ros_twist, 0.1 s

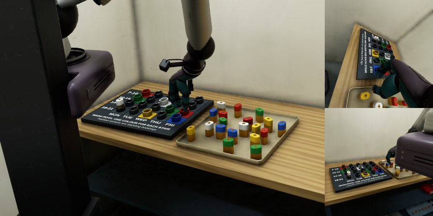R 378 -215 112, 0 0 -100, 78 63 0, 29, tips 14 25 124, 24 69 126, 7 69 125, -10 40 66, -22 39 59. Camera -842 -457 629, 90 22 -39, 20 -98 -9

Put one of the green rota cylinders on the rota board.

twist: {linear: {x: -0.123, y: -0.196, z: 0.004}, angular: {x: 0.02, y: -0.01, z: -0.40}}
gripper: {position: 0.029}
thumb: {thumb_x: 0.000, thumb_y: 0.000, thumb_z: 0.000}
index: {index_x: 0.000, index_y: 0.000, index_z: 0.000}
middle: {middle_x: 0.000, middle_y: 0.000, middle_z: 0.000}
ring: {ring_x: 0.000, ring_y: 0.000, ring_z: 0.000}
little: {little_x: 0.000, little_y: 0.000, little_z: 0.000}
